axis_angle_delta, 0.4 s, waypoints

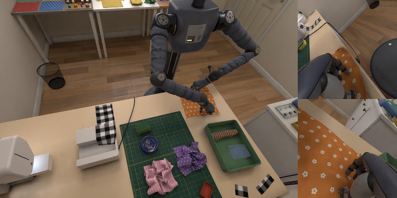R 469 54 765, 0 0 -100, 15 99 0, 19, tips 15 23 124, 15 70 125, 6 44 73, -10 40 66, -21 39 59. L 259 85 765, 0 0 -100, 15 99 0, 21, tips 15 -22 124, 15 -72 125, 7 -43 74, -10 -40 66, -21 -39 59. Base. Camera 874 -573 1677, -54 23 -81, 28 96 8

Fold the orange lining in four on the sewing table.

right position: 0.0 -0.1 -0.4; rotation: -0.69 0.70 -0.18 0.2; gripper: 0.4; thumb: 0.1 1.2 -0.2; index: 0.1 -1.0 -0.2; middle: 0.0 0.0 -0.5; ring: 0.0 0.0 -0.5; little: 0.1 0.0 -0.4
left position: 0.0 0.1 -0.2; rotation: 0.99 0.14 -0.07 0.3; gripper: 0.4; thumb: 0.1 -1.2 -0.2; index: 0.2 1.3 -0.3; middle: 0.0 0.0 -0.4; ring: 0.0 0.0 -0.4; little: 0.1 0.0 -0.4
base: 0.0 0.0 0.0
